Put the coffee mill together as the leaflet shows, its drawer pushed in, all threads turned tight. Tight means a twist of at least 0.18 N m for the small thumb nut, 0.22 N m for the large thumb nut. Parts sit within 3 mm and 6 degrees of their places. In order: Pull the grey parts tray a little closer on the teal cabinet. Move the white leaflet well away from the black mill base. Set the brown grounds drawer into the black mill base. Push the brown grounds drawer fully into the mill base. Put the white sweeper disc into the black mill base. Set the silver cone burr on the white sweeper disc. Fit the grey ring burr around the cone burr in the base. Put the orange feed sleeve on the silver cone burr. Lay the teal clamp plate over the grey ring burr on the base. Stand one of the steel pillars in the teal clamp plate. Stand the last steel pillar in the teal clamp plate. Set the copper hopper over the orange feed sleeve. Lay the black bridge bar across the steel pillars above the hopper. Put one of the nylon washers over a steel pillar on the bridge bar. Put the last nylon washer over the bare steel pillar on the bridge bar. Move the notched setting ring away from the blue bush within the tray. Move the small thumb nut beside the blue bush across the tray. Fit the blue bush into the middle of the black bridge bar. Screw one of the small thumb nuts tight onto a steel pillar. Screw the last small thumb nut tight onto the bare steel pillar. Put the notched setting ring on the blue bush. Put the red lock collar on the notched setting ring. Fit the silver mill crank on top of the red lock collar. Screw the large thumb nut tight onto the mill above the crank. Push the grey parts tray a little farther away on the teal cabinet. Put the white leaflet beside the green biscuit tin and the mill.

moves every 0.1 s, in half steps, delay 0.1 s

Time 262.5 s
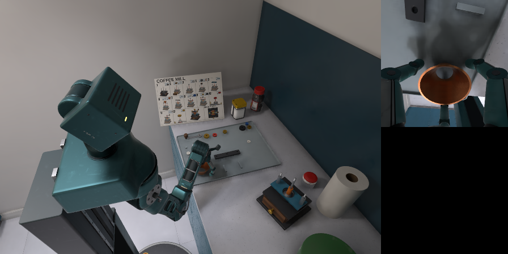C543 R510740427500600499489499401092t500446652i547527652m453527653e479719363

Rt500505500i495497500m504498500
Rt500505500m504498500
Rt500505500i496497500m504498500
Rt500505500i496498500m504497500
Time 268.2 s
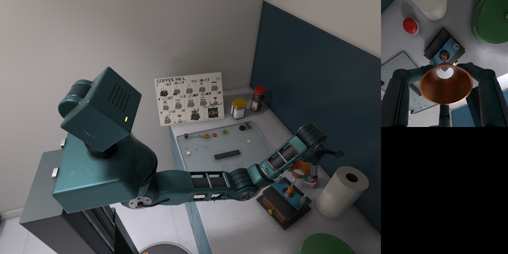C543 R602680378500600499428500431050t500468652i530517652m471517652e542667355

R500528502498502504500i481493493m520495493
R500546502496500506500i481493493m520495493
R500556502t500509497i481493493m520495493
R498560502i481494494m520495493
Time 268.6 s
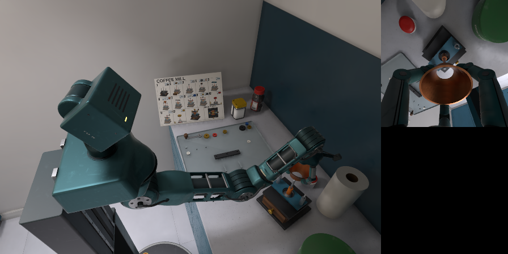C543 R602686378497600498428497431050t500468652i530517652m471517652e541670356

R498560500i481494494m520495493
R500560498i481493493m520495493
R500562498i480493493m520495493
R500560500i481493493m521495493
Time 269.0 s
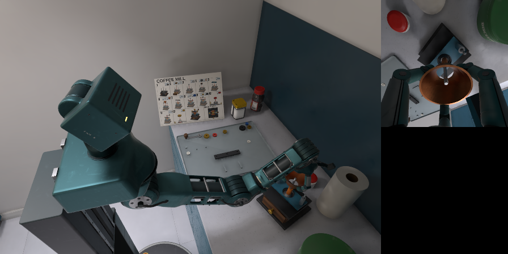C543 R602699378497600498428496431050t500468652i530517652m471517652e537678355

R498554500i481494494m521495493
R498540500i481494494m521495493
R500526500i481494494m521495493
R500516500i480493493m521496493
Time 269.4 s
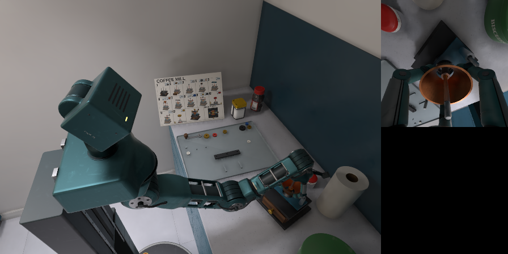C543 R602711378497600498428496431050t500468652i530517652m471517652e534684354

R498514500i480493493m521496493
R498512500i481494494m521496493
R500504500t500509498i481494494m521496493
Ri481494494m521496493
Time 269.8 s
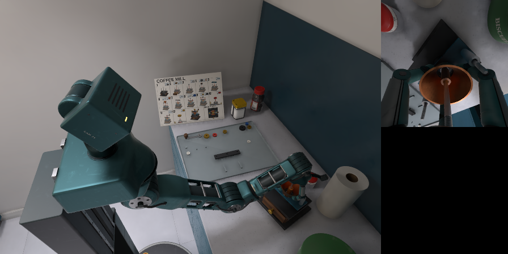C543 R601715378497600498428496431050t500468652i530517652m471517652e533686354

Ri480494493m521496493
Ri480494493m521496493
R500500500t500504499i490497497m511498497
Rt500500499i500500501m501500500
Rt500499500i501500500m499500500
